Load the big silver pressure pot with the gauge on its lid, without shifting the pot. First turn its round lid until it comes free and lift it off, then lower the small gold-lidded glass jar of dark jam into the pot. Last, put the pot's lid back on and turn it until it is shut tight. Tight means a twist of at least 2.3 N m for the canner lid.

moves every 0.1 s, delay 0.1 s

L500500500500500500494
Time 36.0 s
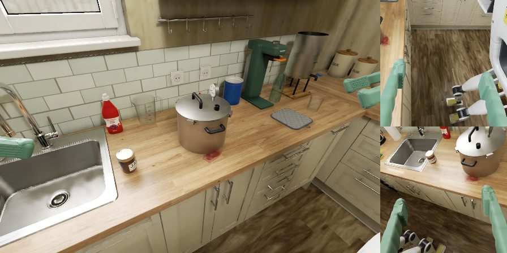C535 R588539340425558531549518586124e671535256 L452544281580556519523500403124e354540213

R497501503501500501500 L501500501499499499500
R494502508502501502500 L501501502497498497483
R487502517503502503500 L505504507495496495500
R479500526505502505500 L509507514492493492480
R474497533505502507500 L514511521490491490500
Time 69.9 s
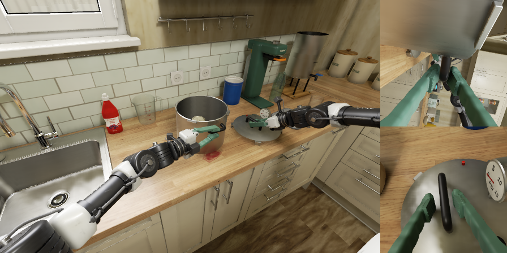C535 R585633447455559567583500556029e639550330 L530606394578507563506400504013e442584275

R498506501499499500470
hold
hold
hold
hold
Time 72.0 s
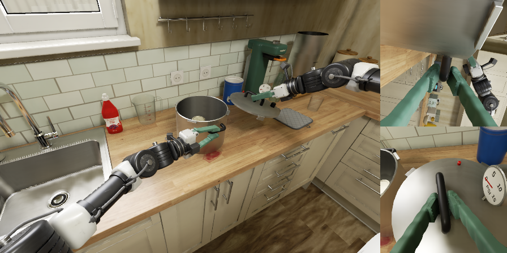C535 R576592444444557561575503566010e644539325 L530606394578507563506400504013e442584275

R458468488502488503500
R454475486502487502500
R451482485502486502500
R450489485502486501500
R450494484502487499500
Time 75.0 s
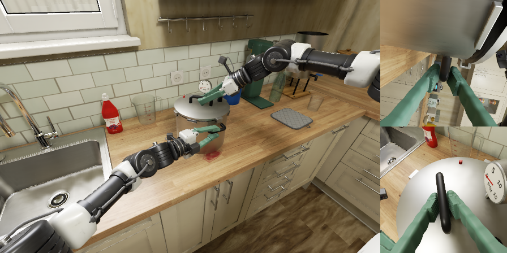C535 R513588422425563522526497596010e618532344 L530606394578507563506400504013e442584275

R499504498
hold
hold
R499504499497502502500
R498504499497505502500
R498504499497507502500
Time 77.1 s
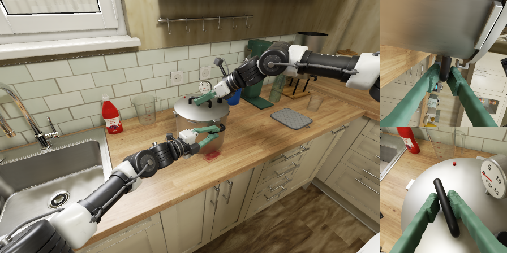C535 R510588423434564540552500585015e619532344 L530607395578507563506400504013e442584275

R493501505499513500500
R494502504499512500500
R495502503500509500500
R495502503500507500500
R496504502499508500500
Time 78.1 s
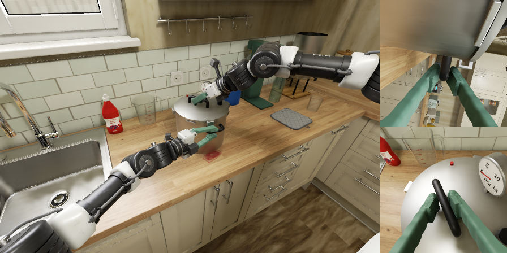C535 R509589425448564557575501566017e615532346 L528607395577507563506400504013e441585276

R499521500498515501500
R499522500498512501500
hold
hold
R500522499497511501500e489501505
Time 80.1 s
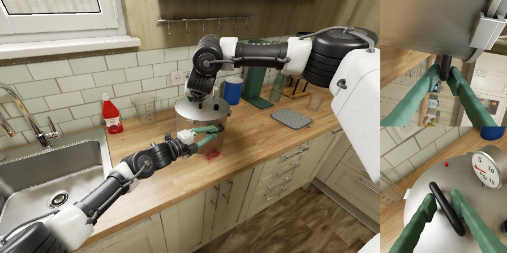C535 R508588430494563577600510499024e581525354 L528606395577507563506400504013e440585276

hold
R498523499498513501500
R498522499498512501517
R498520498498506501500
R498516496498500501500 L508500503500501500533
R499508495498497501500
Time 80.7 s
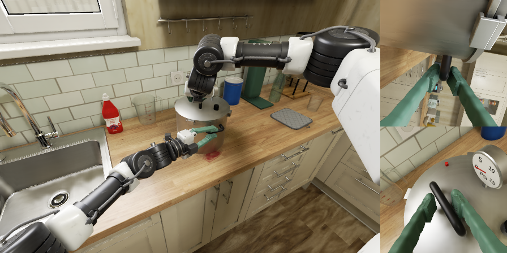C535 R507588429492563577599510501030e582524354 L528606394577507563506400504013e440585275

R503502496498497500500 L508500503
R504501497498499499500
R503500499
R500496498
R500491497 L497501499
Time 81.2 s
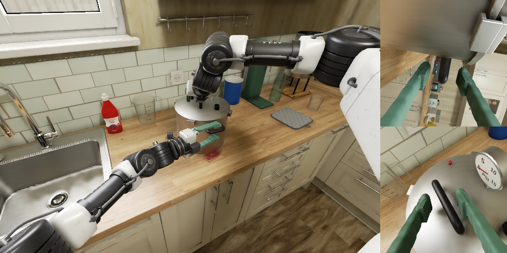C535 R507587427488564576599510508042e587524352 L530606394578507563506400504046e442584275

R501483494 L495500496
R502475491 L490499492
R502469485e500474494 L480498484
R501466480e501460488 L472497478
R501465478e501456485 L468496475
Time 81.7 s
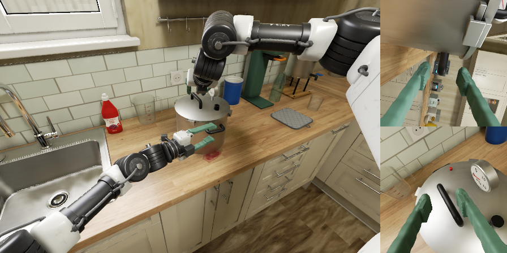C535 R508574422488564576599511507042e587517351 L524605389577508563506400504046e433588272

R503468479e499459484 L470496476
R503476485e500468486 L478497483
R503486491e499477489 L487499490
R502495496 L494500495
hold
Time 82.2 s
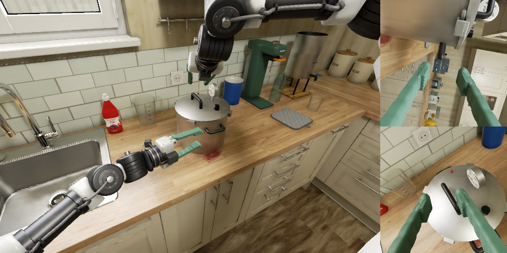C535 R510561413488564576599510507042e588498343 L512603380577507563506400504046e415594264

hold
hold
R500500500
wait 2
L500501500
hold
L501501500
hold
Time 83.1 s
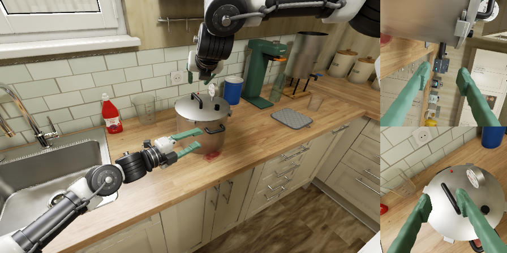C535 R510561413488564576599510507042e588497343 L512603380578507563506400504046e415594263

hold
hold
hold
hold
hold
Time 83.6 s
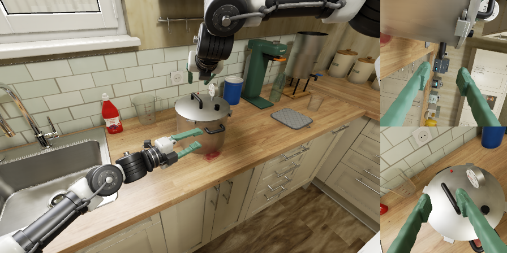C535 R510561413488564576599510507042e588497343 L512603380578507563506400504046e415594263

hold
hold
hold
hold
hold
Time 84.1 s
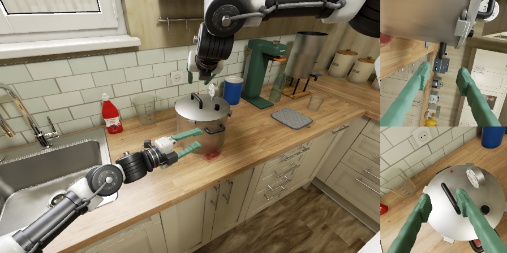C535 R510561413488564576599510507042e588497343 L512603380578507563506400504046e415594263

done
